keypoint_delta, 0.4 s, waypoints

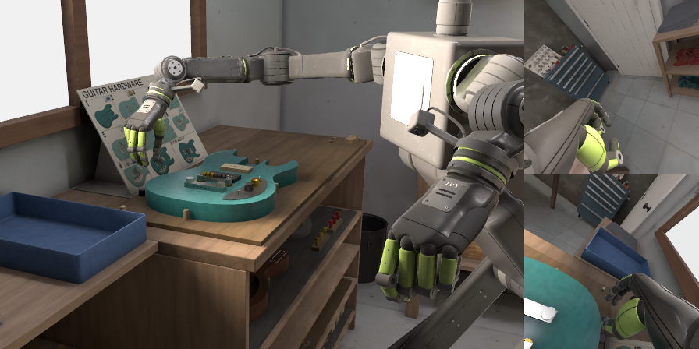R -263 374 1347, 0 100 -1, -52 0 -85, 26, tips 15 27 124, 23 67 126, 6 67 125, -10 40 66, -21 39 60. L 170 310 564, 0 100 0, 81 0 58, 11, tips 17 -28 106, 17 -65 108, 7 -44 74, -10 -40 66, -21 -39 59. Base. Camera 496, 0 29 96, 100 -1 0

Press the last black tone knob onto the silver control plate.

R467541537500499508500500498t500500500i500500500m500500500l500500499 L500500500t500500500i500500500m500500500l499500500 B500500500
